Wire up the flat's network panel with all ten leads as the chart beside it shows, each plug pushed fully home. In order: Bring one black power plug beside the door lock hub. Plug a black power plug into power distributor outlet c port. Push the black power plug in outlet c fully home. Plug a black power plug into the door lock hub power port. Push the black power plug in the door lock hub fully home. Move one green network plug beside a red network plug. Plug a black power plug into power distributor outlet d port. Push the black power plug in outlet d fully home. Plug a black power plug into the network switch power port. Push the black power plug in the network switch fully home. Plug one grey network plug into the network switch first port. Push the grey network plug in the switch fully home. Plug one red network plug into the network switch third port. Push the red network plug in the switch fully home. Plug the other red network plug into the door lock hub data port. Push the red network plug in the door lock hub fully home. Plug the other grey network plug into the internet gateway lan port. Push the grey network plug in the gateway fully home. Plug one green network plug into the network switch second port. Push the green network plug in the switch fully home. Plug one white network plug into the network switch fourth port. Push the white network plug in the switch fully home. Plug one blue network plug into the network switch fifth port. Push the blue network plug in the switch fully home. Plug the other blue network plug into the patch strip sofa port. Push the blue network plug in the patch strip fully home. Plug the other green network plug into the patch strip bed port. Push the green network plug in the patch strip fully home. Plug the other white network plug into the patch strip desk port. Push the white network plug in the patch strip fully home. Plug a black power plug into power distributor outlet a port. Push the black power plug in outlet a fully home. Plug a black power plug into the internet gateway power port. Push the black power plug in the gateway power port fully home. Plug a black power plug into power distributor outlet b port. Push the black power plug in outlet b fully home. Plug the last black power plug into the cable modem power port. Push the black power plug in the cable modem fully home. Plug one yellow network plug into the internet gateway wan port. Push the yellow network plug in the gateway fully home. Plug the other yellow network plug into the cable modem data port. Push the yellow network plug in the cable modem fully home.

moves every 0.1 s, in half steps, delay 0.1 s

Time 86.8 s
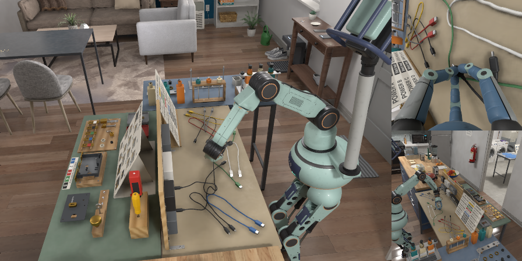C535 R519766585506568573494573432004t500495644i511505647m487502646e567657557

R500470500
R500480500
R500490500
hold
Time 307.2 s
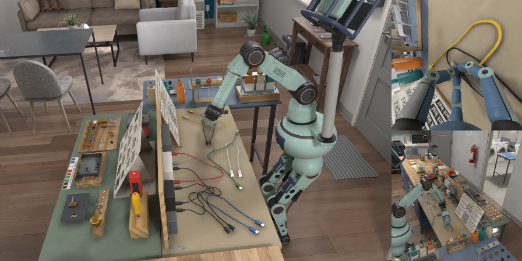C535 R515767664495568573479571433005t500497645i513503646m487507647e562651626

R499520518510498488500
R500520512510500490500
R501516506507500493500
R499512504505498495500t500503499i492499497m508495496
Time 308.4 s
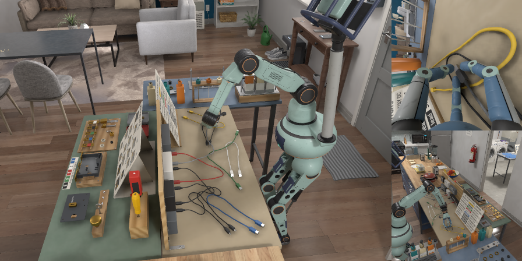C535 R515771668501561579488579439024t500482645i519506645m480510646e558658626

hold
Ri503509503m500502501
Ri502509503m501501501
Ri502509503m502501501
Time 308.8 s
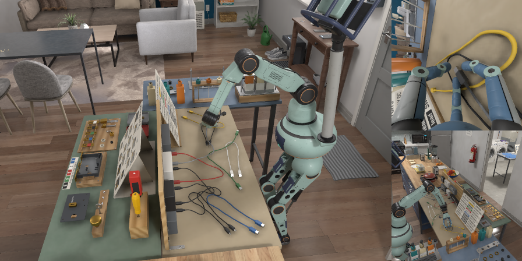C535 R515771668501561579488579439029t500479646i520508645m479512646e558658626

Rt500499500i502509502
R498498500494502499500m502501500
R494490501487504496500i502510501
R492488497481508493500i501509501
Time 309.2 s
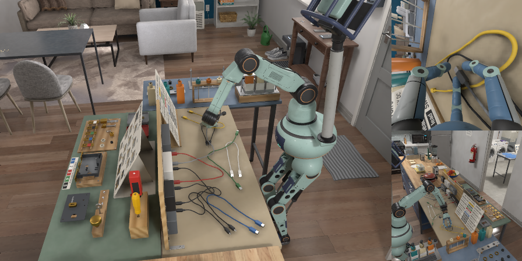C535 R515771668502563578489578438029t500478646i520510647m480512647e558657626

R491490490479508492500m501499499
R492494488483506495500i500499500
R495498491489504496500i499494499
R497500495494502499500i498493499m500499500
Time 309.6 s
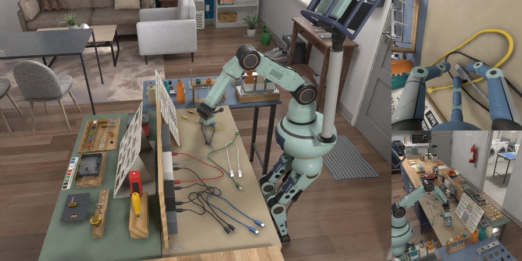C535 R514769666509573568489569428032t500478646i521518648m481512646e560654629

hold
hold
hold
R500506498496500499500i501500500m499500500
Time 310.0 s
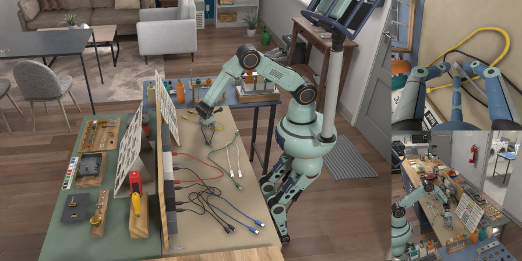C535 R513769665510574566488567427028t500478646i519512647m481511646e560654630

R500512498492498501500
R500512498492498501500
R502510498492498501500
hold
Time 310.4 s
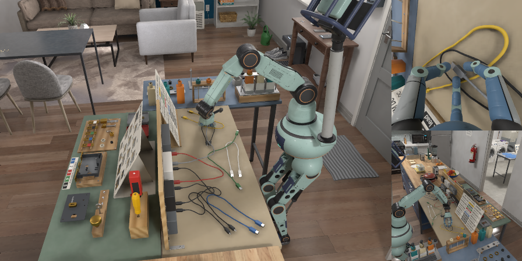C535 R513771665509578563489563423029t500478646i520511646m480510646e560654631

R500504500m500502500
Rm500503501
Rt500504501i496499501m504500501
hold
Rt500505500i496499500m505499500
